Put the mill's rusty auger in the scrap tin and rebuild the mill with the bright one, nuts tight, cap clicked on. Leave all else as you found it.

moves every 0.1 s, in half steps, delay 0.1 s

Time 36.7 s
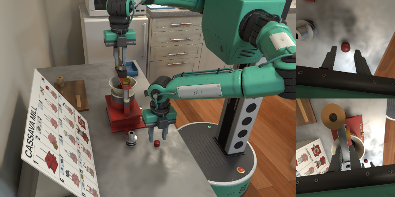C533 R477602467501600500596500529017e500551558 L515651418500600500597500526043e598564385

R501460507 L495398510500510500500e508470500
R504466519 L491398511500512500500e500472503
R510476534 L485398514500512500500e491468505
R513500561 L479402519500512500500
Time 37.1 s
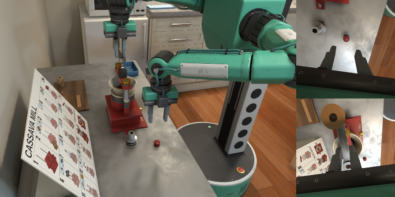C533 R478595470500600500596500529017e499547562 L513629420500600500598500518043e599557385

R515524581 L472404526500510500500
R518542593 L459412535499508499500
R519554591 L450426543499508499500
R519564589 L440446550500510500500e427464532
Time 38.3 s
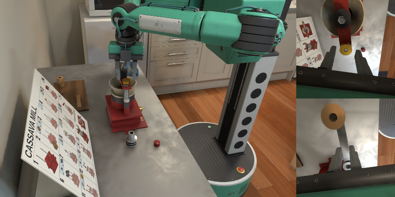C533 R486640512500600500596500529017e487569604 L485608442500600500600500500043e569547399

R502598511e501550499
R503576506e502538490
R503554503
R503534503
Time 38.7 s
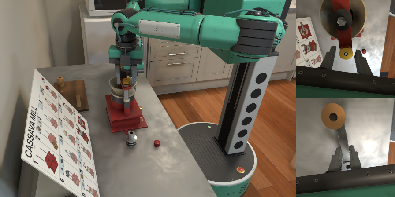C533 R487658514501600500596499529017e488577603 L485610442500600500600500500043e569547399

R501520501 L501498501
R500508503
hold
hold
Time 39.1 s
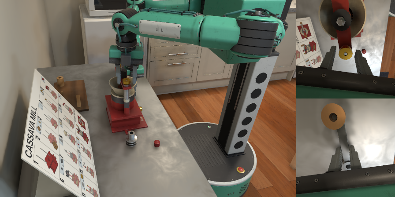C533 R487663514500600500596500529017e488580602 L485610442500600500600500500043e569547399

hold
R500502503 L500498503500500500460
R500502503499500501519 L501498501500494500460
R500500503 L501496501499456499469e496494504
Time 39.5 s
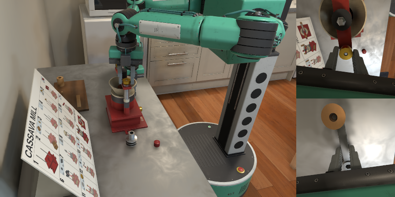C533 R487663514500600500596500529017e488580602 L485610442500600500600500501028e568548399

L501496501499412499500
L501496501499394501500e497486506
L501496501499390501500
L501496501500390500500e495486507
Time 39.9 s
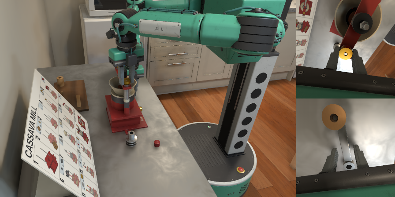C533 R486663514500600500596500529035e488579603 L485610442500600500573500568028e569545400

L500496500500398500514
L500496500500434500500
hold
hold
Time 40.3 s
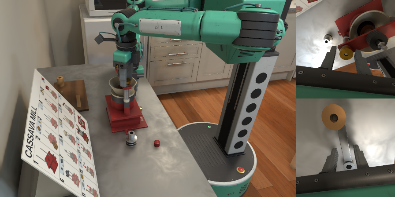C533 R486663514500600500596500529035e488579603 L485610441500600500532500595042e569543400

R503496503 L503496503
R503480503 L503488503
R501464501 L503480503
R501472501 L500478500
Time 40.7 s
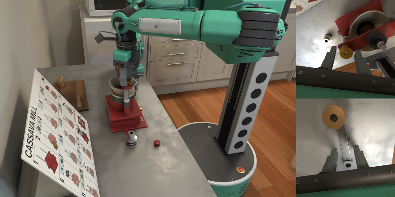C533 R487659514500600500596500529036e488577603 L485608442500600500533500595042e569543400

L499480496
L498488491
L496496487
R501498501 L498508491
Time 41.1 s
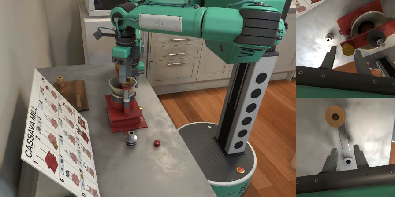C533 R487658514500600500596500529036e488577604 L484606439500600500533500595042e569542400

L500516497e493504504
L501514501
hold
hold
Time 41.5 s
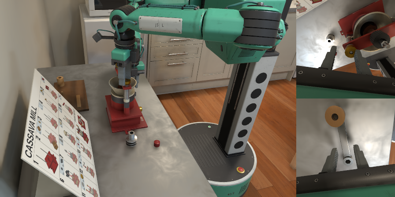C533 R487658515500600500596500529036e488577604 L484607439500600500533500594041e569543400

hold
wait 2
L483508502
L466508501
L465508489
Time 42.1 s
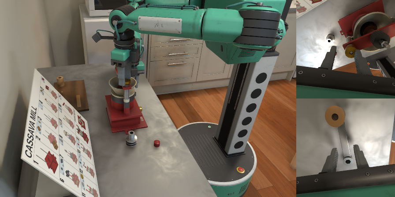C533 R487658514500600500596500529036e488577603 L482607439500600501533499594042e566543402

L478508476
L503508468
L525508468
L542508478e535498479
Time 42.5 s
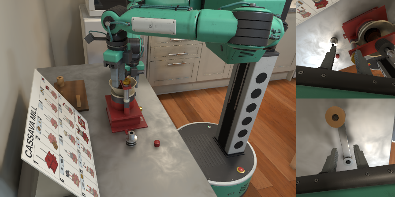C533 R487658515500600499596500529036e488577604 L479607435501600501533499594042e566544401

L548508493
L540508514
L524508529
L499508537
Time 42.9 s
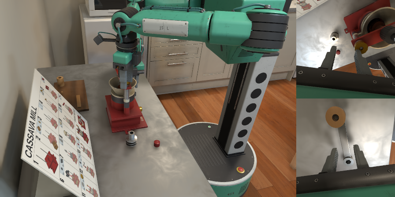C533 R487658515500600500596500529036e488577603 L487607434499600501532500595041e574543397

L476508536
L459508524
L452508507
L464508487
